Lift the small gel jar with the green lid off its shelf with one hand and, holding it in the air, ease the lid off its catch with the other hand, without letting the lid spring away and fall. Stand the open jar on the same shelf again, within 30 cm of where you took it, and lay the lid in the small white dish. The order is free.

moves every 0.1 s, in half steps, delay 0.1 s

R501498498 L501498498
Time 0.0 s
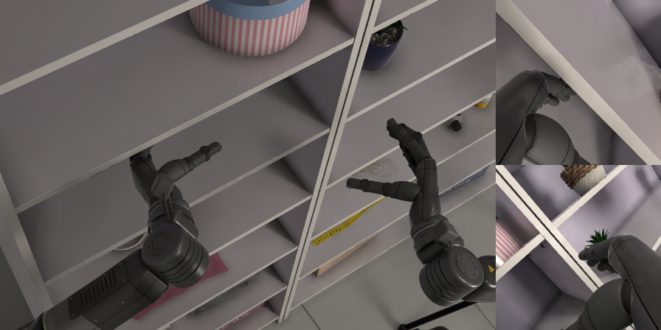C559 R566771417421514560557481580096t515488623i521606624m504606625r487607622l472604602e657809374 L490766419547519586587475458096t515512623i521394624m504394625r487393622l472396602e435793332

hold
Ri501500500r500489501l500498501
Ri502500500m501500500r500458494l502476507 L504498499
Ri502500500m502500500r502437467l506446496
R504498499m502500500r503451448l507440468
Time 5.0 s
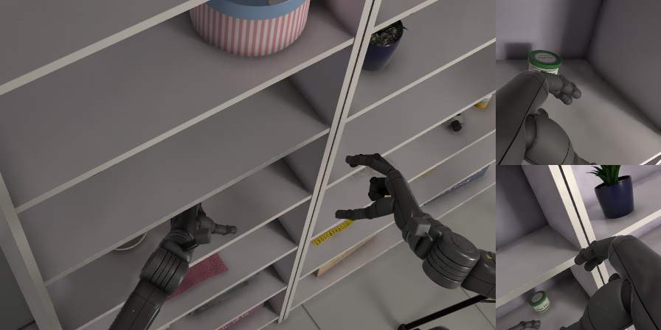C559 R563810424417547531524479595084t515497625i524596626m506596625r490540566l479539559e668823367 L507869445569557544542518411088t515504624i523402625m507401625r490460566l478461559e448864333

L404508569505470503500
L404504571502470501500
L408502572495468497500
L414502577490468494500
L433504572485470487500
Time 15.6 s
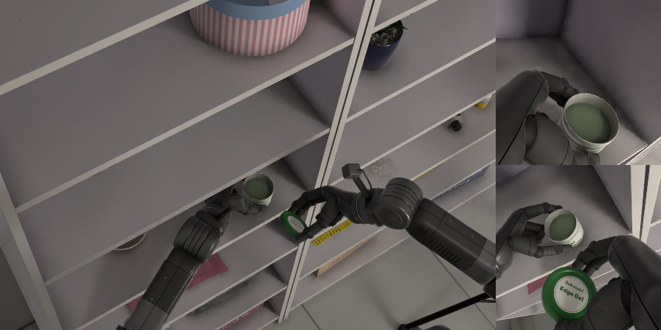C559 R546854427425557465496548588063t515507624i524585625m506585625r490543556l478542551e647830376 L526873455575560530535502406054t514488624i523419625m507419625r490457556l478458550e462872352

R496504493478506520500e499522496 L485508516503498497500
R496502493483504516500 L494504508
R501502496490502511500
R501498498495502505500
R501498498
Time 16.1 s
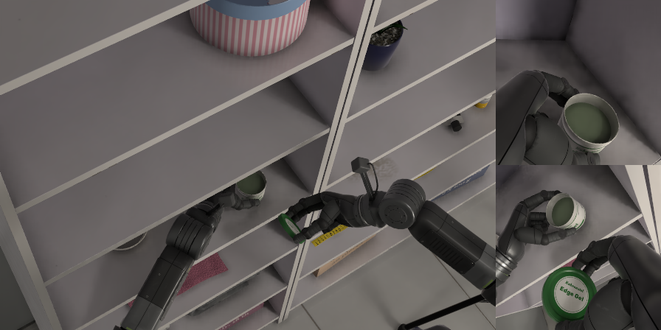C559 R545855426418542461492560580063t514507624i524585625m506585625r490543556l478542551e647835375 L524875459576557531536503407054t514488624i523419625m507419625r490457556l478458550e462872352

hold
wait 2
Rt506555482 L501502498498500499500
L501508498497500497500
L501514498495502497500
L503512497495502497500
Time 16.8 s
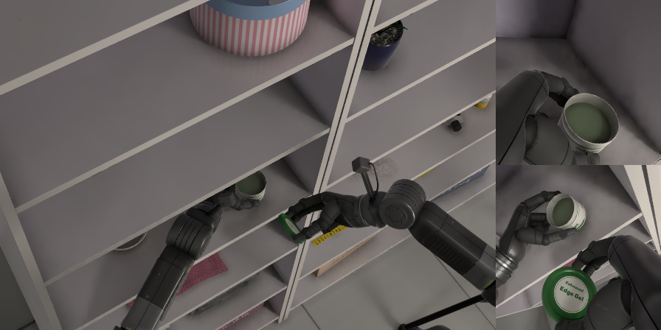C559 R545855426418541461492560580063t514507624i524585625m506585625r490543556l478542551e647836375 L524876459576557531536502407054t514488624i523419625m507419625r490457556l478458550e462872352

L501506498
hold
hold
R500500498497502503500 L501496498t503470494i499515498m499515497
R497504497491502506500 L501494498t499500500i500501500m500501500
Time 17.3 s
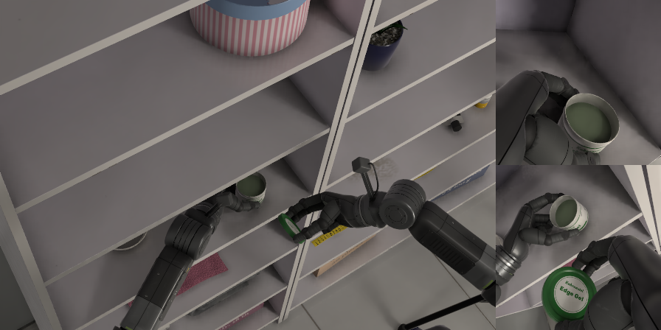C559 R545855426417541461492560580063t515507624i524585625m506585625r490543556l478542551e647836375 L524878458577556529535499406054t515488624i523419625m507419625r490457556l478458550e462872352

R494508493483504514500 Lt500501500i500499500m500499500
R492512492478506520500t507556482i496469494 L501494498t500501500i500498500m500498500
R491516490473508525500 Li500498500m500498500
R489518490469508526500 L499494496t500501500i500497500m500498500
R489518490468508528500 L488492493t501507499i500492500m500493500r500502503l500501503
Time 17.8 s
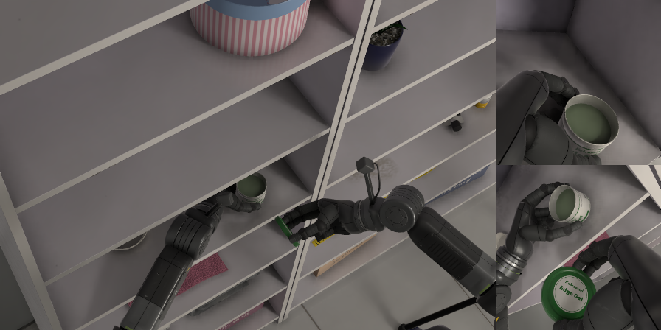C559 R543857425411523460487571569063t517507625i523586625m506584625r490543556l478542551e646842374 L524877458577557529535499406061t514492624i523416625m506416625r490457556l478458550e462872353

R487518489468508528500 L472490488t501511499i500487500m500488500r500501503
R487520489470510528500 L456486482502500500500t501510500i500487500m500487500r500502506l501502506
R486520487470510528500t502556482 L448480472504500499500i500493500m500493500r500501504l501501503
R489518488470510528500 L449468451509502496500t500501501i500499500m500499500e453474442
R488518486467508527500 L462458429512502491500t500499500i500503500m500502500r500500502l500500502
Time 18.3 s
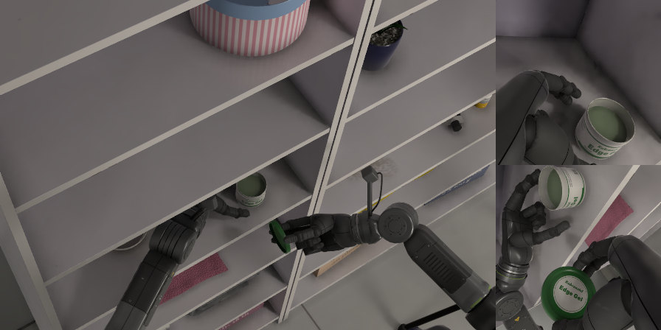C559 R539861423407492464474582551063t517507625i523586625m506584625r490543556l478542551e644854369 L515875454577556530536500407087t515503624i523401626m507402626r490459562l479460556e456868348

R486518487467508527500 L490454410513504486500i500503500r500500502
R486518485468508528500 L516456399512506483500r500500502
R486520487468510528500 L533464393512508481500m500501500r500500502l500500502
R486518487469510526500 L538470394509508479500
R487516489471508526500e481538474 L540476402509506477500l501500501
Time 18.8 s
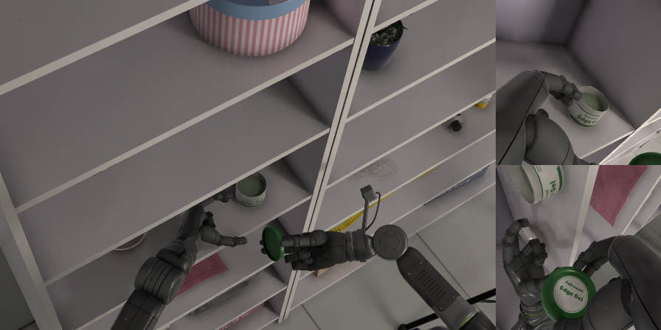C559 R536865421410464477458586531063t517507625i523585625m506584625r490543556l478542551e639865362 L516865433585543532532506406083t515502624i523404626m507404626r490459565l478461559e450866328

R486514487475508523500 L537482415507506480500r500501501
R492512492480506517500 L532490437506504484500
R494506493486504512500t502556482i499469494 L522492457503504489500
L513494478
L506496492501502498500
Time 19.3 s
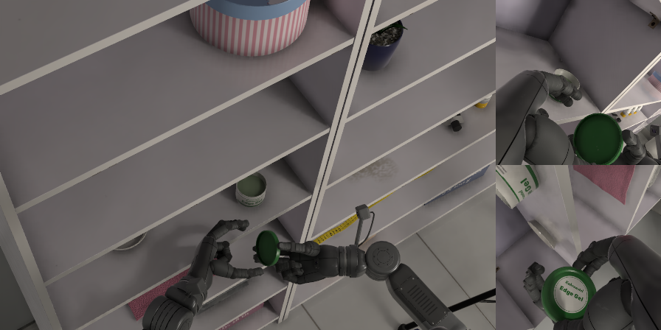C559 R534867419415448489447583518063t515507624i524585625m506584625r490543556l478542551e636873357 L523862417590530531530506405083t515502624i523404626m506405626r490460566l479461559e453870311

L504498499
hold
R501498498
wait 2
Rt507555482i496469494m499471491 L502500500
hold
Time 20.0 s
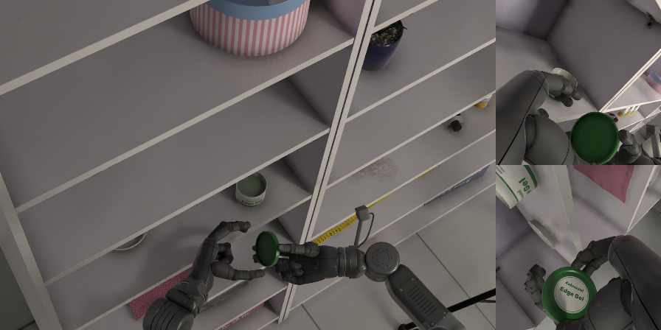C559 R533867419415448489447583518063t513507624i525585625m507585625r490543556l478542551e636873356 L523862417591529530530507405083t515502624i523404626m506405626r490460566l479461559e453870311

hold
hold
L511502502500500498500
L520506505500502498500
L529512507499502496500
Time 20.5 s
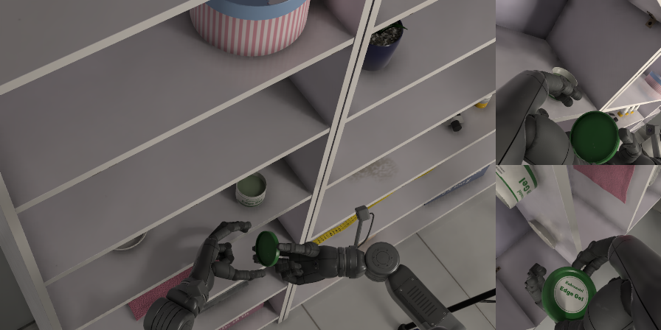C559 R533867419415448489447583518063t515507624i524585625m506584625r490543556l478542551e636873356 L524862417591528530530506405083t515502624i523404626m506405626r490460566l479461559e453870311

L533514508501502496500t500496500i500502500m500502500
L531514507t500494500i500504500m500505500
L524508506t500494500
L515504502t500494500i500504500m500505500
Rt507556482 Lt500494500i500504500m500505500
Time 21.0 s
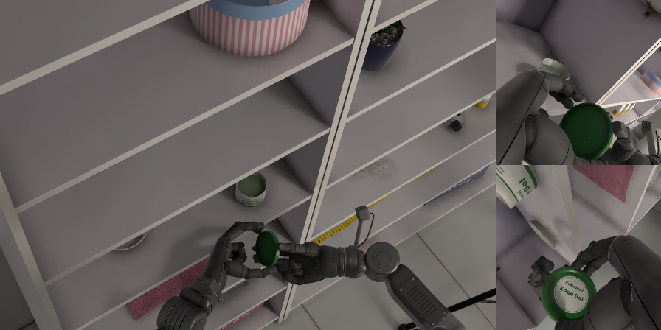C559 R534867419415448489447583518063t515507624i524585625m506584625r490543556l478542551e636873356 L530865419592526529529506404073t515496624i523408626m506409626r490460566l479461559e459876314

L502498500t500494500i500504500m500505500
Lt499500500i500504500m500500499
Lt500489500i500504500m500505499
Lt501467496i499514500m500515498r500500497l500500498
Lt503448486i499524498m499525495
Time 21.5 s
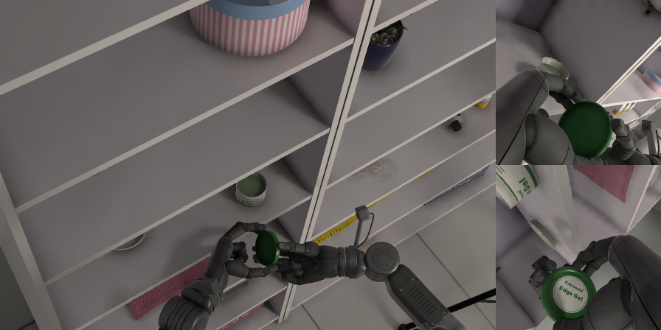C559 R533867419415448489447583518063t517507625i524585625m506584625r490543556l478542551e636873356 L531865419592526529529506404066t516493624i523412625m506412625r490460566l479461559e459876314

Lt504445482i498528497m499527494r500500497l501500497
Lt504445481i498529496m500528493r500500497
Lt504445480i498530496m500528493r500500497l501499498
Rt503556482m499473492 Lr500500497l500500498
Rt501530496i498484499m500485497 Lr500500497l500500498
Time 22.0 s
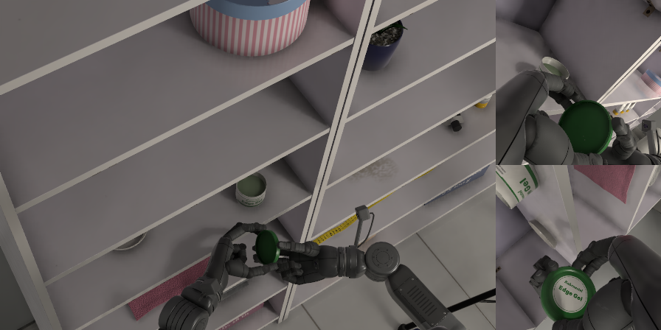C559 R533867419415448489447583518063t517507625i524585625m506584625r490543556l478542551e636873356 L531865419592526529529506404063t516490625i524412626m505413625r490460561l479460555e459876314

Rt501500500i500499500m500499500
Rt500499500i500501500m500501500 Lr500499498l500499498
Rt500499500i500502500m500502500
Rt499500500i500502500m500502500
Rt500499500i500502500m500502500 Lt504446480r500499498l500499499
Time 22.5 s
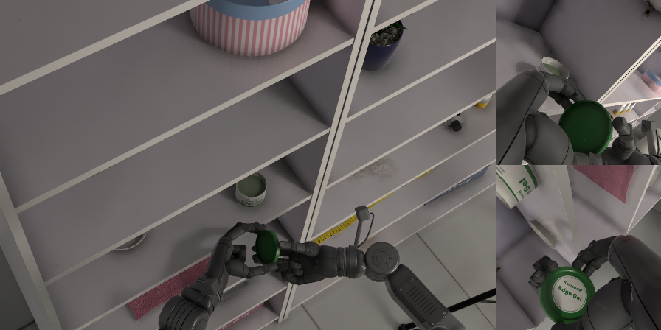C559 R533867419415448489447583518069t518503624i525588625m506586625r490543556l478542551e636873356 L531865419592526529529506404063t515490625i524412626m505413625r490459558l479459552e459876314

Rt499493499i500507500m500507500r500498504l500499503
Rt498491499i499512500m500512500
Rt498495500i499509500m500509500r500498507l501498506 Lr499498499l500500499
Ri499502500m500503500
Rt499502501i500497500m500498500r500499504l500500503
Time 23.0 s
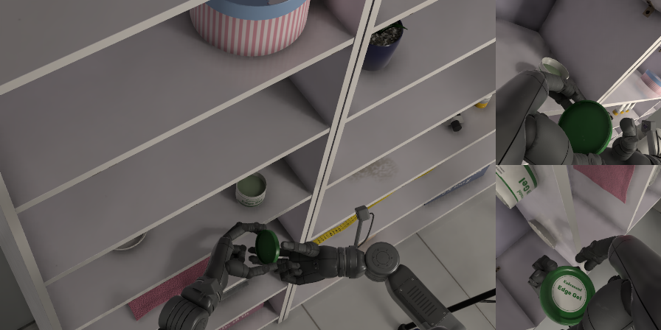C559 R533867419415448489447583518088t516496624i524600625m506598626r490541562l479540556e636873356 L531865419592526529529506404063t515490625i524412626m505413625r490458556l478458551e459876314

Ri500496500r500500502l500500502
R506500501r500500502l500500502 L495494497
R517506504t500501500r500500502 L484488492
R532510505 L469484491499496504500
R546514503 L455484494499492513500
